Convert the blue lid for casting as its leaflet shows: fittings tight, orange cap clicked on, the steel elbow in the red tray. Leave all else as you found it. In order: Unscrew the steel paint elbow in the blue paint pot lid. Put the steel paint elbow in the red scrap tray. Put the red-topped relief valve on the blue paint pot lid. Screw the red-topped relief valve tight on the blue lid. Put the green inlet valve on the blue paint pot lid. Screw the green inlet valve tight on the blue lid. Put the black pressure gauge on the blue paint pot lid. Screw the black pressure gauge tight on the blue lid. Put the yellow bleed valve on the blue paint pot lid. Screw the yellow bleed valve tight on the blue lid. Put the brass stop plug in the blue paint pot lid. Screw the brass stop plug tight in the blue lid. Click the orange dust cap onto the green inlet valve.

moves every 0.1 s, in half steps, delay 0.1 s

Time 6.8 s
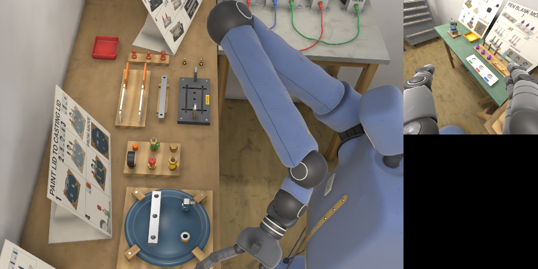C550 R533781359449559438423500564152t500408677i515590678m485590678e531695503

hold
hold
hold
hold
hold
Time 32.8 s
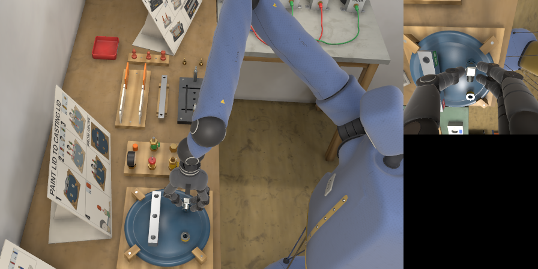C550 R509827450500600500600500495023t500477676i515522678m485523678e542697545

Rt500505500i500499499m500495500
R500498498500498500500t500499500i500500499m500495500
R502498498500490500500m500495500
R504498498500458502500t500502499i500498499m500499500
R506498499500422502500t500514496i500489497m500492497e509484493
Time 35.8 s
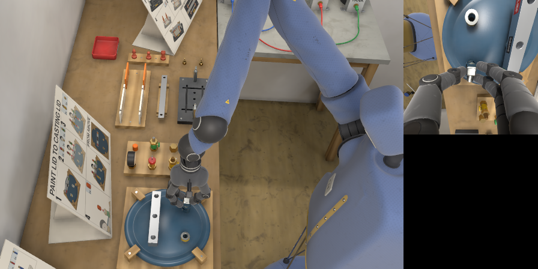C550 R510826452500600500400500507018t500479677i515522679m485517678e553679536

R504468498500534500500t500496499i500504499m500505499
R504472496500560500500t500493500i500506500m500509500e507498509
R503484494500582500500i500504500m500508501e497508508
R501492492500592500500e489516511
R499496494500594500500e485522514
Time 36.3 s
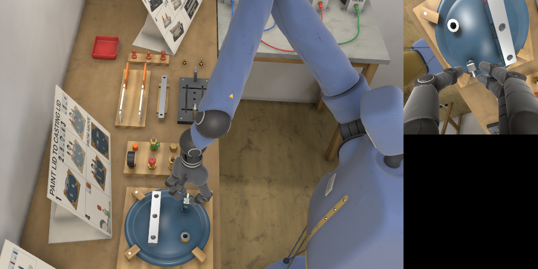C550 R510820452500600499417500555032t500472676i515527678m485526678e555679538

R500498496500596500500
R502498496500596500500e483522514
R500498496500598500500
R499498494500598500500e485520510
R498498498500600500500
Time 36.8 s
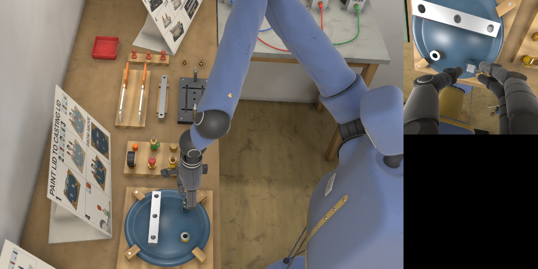C550 R509820451500600500492500600033t500471677i515528678m485527678e551684542

R498498498500600500500e487520513
R500498500500598500500
R500498500500598500500e487522513
R500498502500598500500
R502498502500600500500e490522515
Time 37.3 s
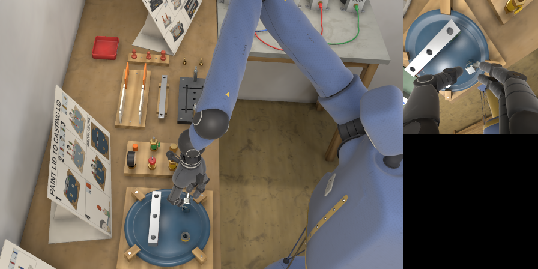C550 R509820451499600500575501566033t500471677i515528678m485527678e548689545

R502504502500592498500
R504512500500582500500e483524510
R504522500500566500500e483524506
R504528500500548500500
R502522500500530500500
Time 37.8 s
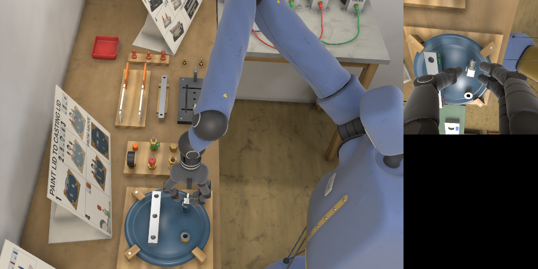C550 R509824452500600500600500496033t500471677i515528678m485527678e545695548

R502510498500514500500
R502500498
hold
hold
hold
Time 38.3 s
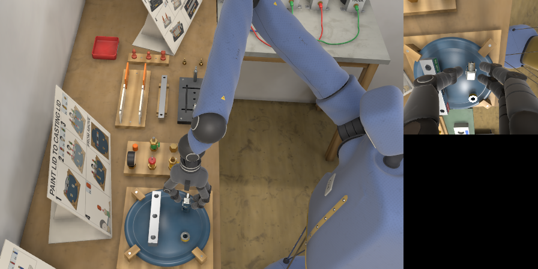C550 R509826452500600500599500487033t500471677i515528678m485527678e543698548

Rt500505500i500495500m500495500
R502498498502498500500
Rt500505500m500495500
R502498496500498500500t500505500i500495500m500495500
R502498498500498500500t500505500i500496500m500495500
R502498498500498500500t500505500i500495500m500495500
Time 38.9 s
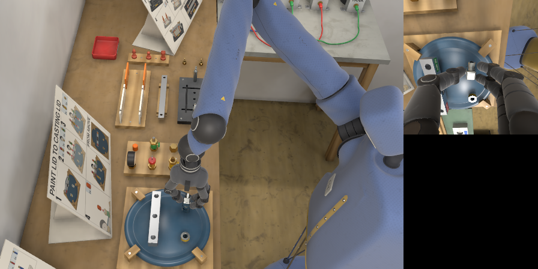C550 R509826452500600500599500488021t500478677i515522678m485521678e543697548

R502498498500498500500t500499500i500495500m500501500
R502498498500492500500i500495500m500501499
R500498498500458500500t500502499i500500499m500497499
R498498496500422500500t500514495i500493497m500489497e505486491
R498498496500406502500t500525490i500485494m500481494
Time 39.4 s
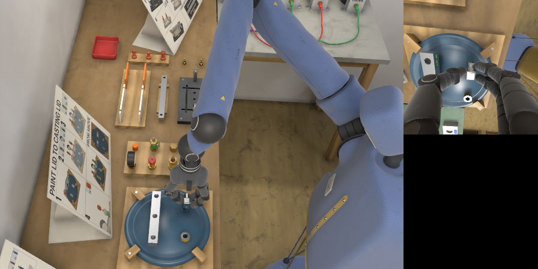C550 R509826452500600500599500510018t500479677i515518678m485520678e543697548

R497498494500404502500t500530485i500477490m500476490e509482487
R499498494500404500500
R499496494502402500500t500528486
R501496494500402502500e509484487
R501496494500404502500
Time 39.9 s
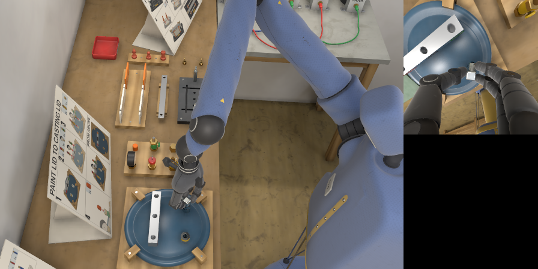C550 R508826451500600500553499585014t500482676i515518677m485519678e545692544

R503496494500404500500e511484489
R503496494500402500500
R503496494500402500500e511482489
R505496493500402502500
R505496493500404500500e511482489
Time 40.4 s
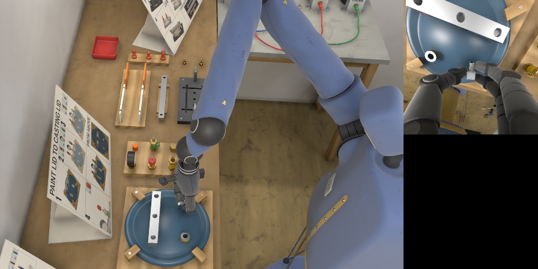C550 R508826450500600500465500594014t500482676i515518677m485519678e548686539

R506496495500404500500
R508496495500404500500e511482491
R508496497500404500500e511482491
R506496497500414500500e511486491
R506496497500428500500
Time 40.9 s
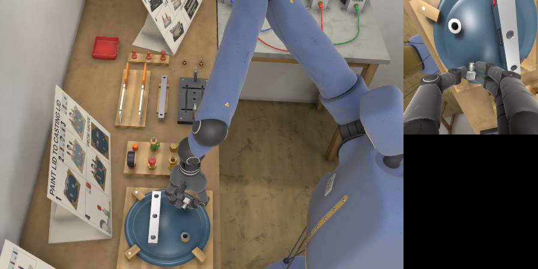C550 R509826450500600500405500531014t500482676i515518677m485519678e551681535

R506496497500458500500
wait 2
Rt500522490i500482493m500481493
Rt500509497i500493498m500492498
R502494498t500499500i500501500m500501500
R502490498500506498500t500498500i500502500m500502500
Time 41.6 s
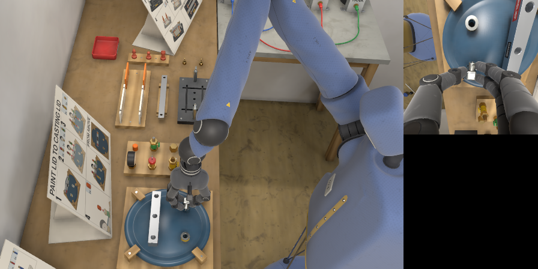C550 R509826450500600500400500505015t500481676i515518678m485519678e553679533

R502478498500520500500t500497499i500503499m500503499
R500468500500536500500t500496499i500503499m500503499e511492513
R500472500500562500500t500492500i500507500m500506499e506500515
R500482500500586500500e496512519
R498492500500598500500e488520519
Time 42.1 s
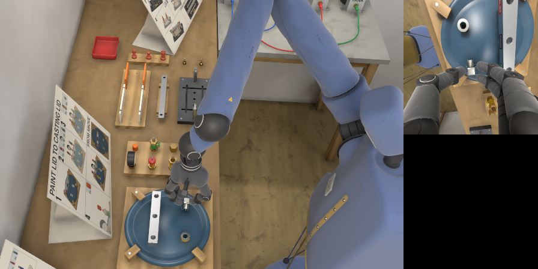C550 R509821450500600500406500533026t500476676i515523677m485525678e555678536

R498496500500600500500m500501500e486520520
R502498500500598500500
R504498500500598500500i500501500e486522518
R504498500500598500500
R504498498500596500500e487520513
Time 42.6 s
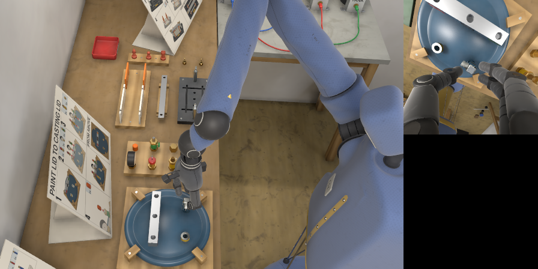C550 R509820451499600500469500595034t500471676i515527678m485528678e552683540

R502500498500594500500
R502498496500594500500e487520511
R504498498500596500500
R504498496500596500500e487520510
R502498496500594500500
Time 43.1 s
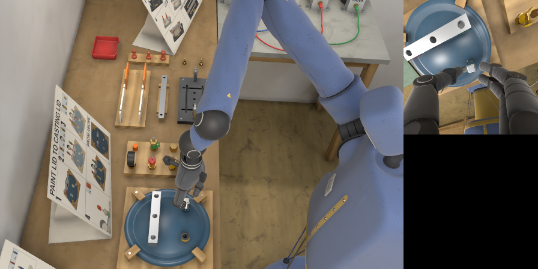C550 R510820451500600500556500583034t500471676i515528678m485528678e549688544

R499498494500598500500e485520508
R500504496500594500500
R500512496500582500500e483524506
R500522498500566498500e480526504
R500526496500548500500
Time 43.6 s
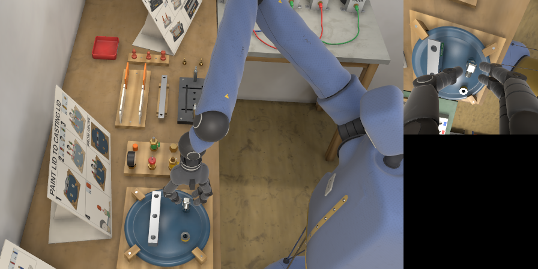C550 R509822450500600500599500512034t500471676i515528678m485528678e545693546

R502522496500530500500
R504512498500512500500
hold
R502496498
hold
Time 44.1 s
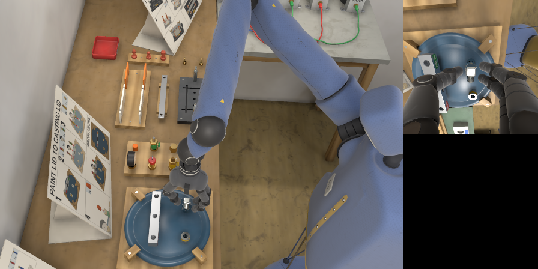C550 R509826450500600500599500487034t500471676i515528678m485528678e542697546

hold
hold
R502498498500496500500t500504500i500496500m500496500
R502498498500492500500
R502498498500492500500t500504500i500496500
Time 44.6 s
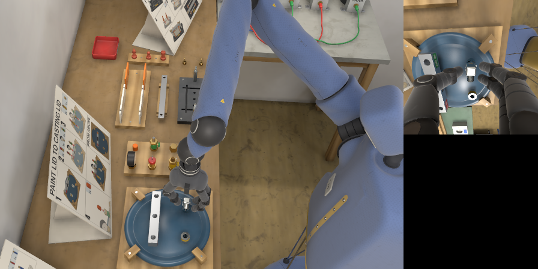C550 R509826450500600500599500489031t500473676i515526678m485526678e542697546

Rt500504500i500496500m500496500
R502498498500498500500t500504500i500496500
Rt500504500i500496500m500496500
R502498498500498500500t500504500i500496500m500496500
R502498498500490500500t500499500i500501500
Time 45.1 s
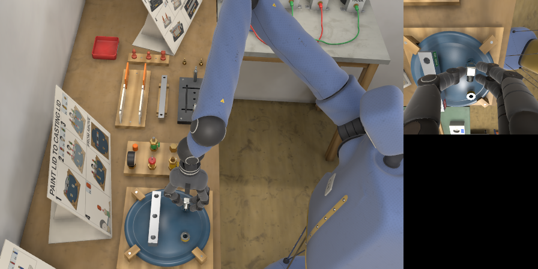C550 R509826450500600500600500493020t500478676i515521678m485521678e542697546

R502496498502458502500i500501500m500496501
R504496500502422502500m500496501e511482491
R506496499500404500500m500496500
R506496499500400500500m500494500e512482497
R506496499500402500500m500494500
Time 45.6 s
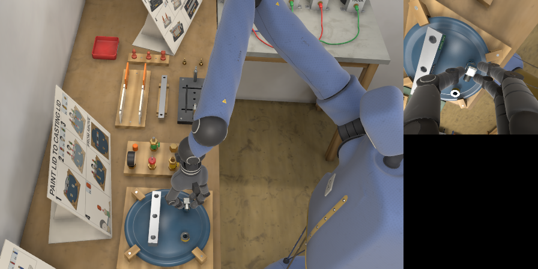C550 R510826450500600500587500549021t500476677i515523679m485516678e544694544

R506496499500402500500m500499500e513482492
R506496499500404500500t500511496i500491497m500494496
R504496502500404502500t500523491i500483494m500487493
R504496504500404500500t500531486i500478491m500481491e511484495
R504494504500412500500t500529486
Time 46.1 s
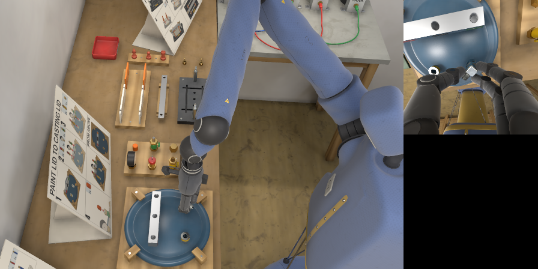C550 R510826450500600500515500599015t500477676i515519677m485511677e547689542

R502494504500422500500t500529486i500480492m500482492
R502494504500448502500
R502494502500478502500
hold
hold
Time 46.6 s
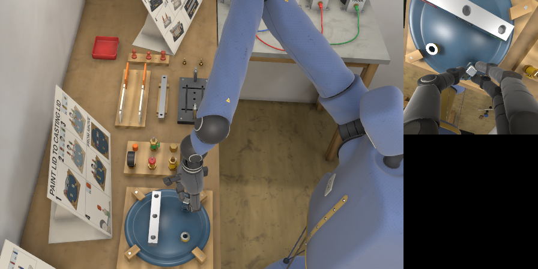C550 R510826451499600499466500594014t500478676i515519677m485510677e549686541

R502498500t500521491i500486495m500487495
R502500500502502500500t500506498i500496499m500496499
R502498500502504500500t500499500i500501500m500501500e500498496
R502494500500506500500t500498500i500502500m500502500e504498500
R502480500500518500500t500497500i500503500m500504500
R502468498500536500500t500497500i500504500m500505500
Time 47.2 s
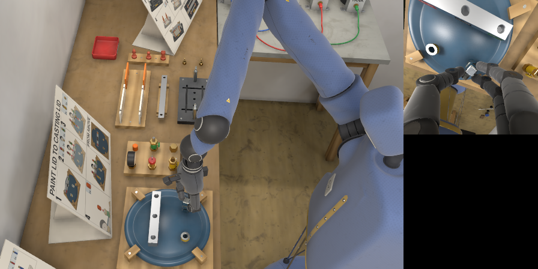C550 R510825451500600500469500595020t500475677i515521678m485513677e549685541

R499470494500564500500t500494500i500507500m500513501
R499482494500586500500t500496500m500512501e493510509
R497492494500596500500t500499500i500503500e489514507
R498496496500598500500m500505500e487520510
R498498498500598498500
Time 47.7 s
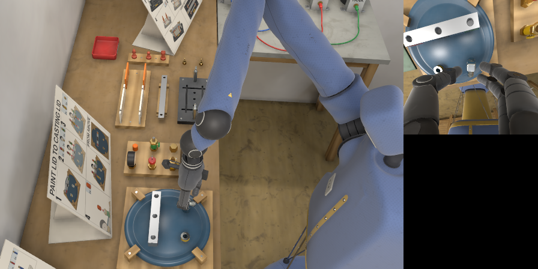C550 R510820451499600500538500593034t500470677i515528678m485526678e550686543

R498498498500596500500e485522512
R498498498500596500500
R500498498500596500500e487520510
R500498500500598500500
R502498500500598500500e491520511
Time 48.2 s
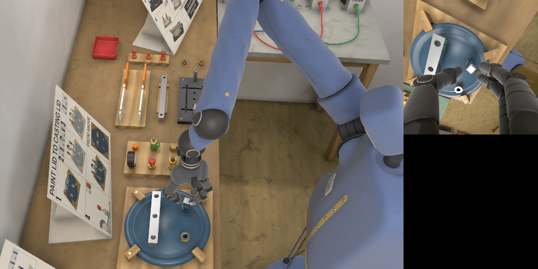C550 R509820451500600500596500526034t500471677i515528678m485528678e546692546

R502500502500596498500
R504498500500596498500e489520511
R504498502500598500500
R504498500500596500500e491518511
R504498500500596500500
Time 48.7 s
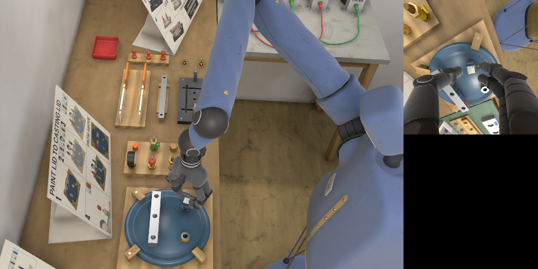C550 R509820452500600500580500439034t500471677i515528678m485528678e544697549

R504498498500596500500
R506498495500594500500e491520507
R506502495500588498500
R506512495500578498500e486522504
R504522496500564500500
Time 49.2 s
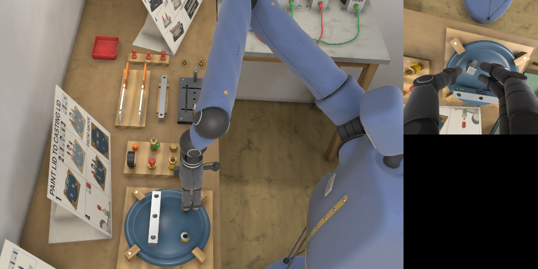C550 R510821451500600500506500400034t500471677i515528678m485528678e542702551

R504526496500546500500
R502524496500530500500
R500510498500514500500
R502500498500504500500
hold
